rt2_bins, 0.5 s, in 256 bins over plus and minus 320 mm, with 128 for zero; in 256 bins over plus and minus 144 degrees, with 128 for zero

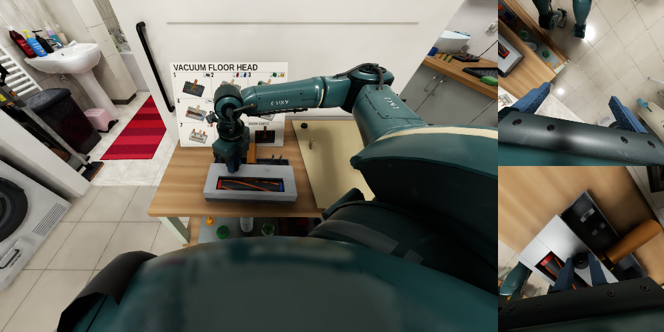R 406 -203 912, 0 0 -100, 41 -91 1, 27. L 363 203 1162, 0 0 -100, 0 100 0, 110. Base. Head -34 49. Camera 94 -44 1302, 55 -37 -75, -57 -82 0

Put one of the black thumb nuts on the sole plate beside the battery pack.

0 128 128 128 129 128 74 213 128 128 128 128 128 128 0 128 128 128 128 128
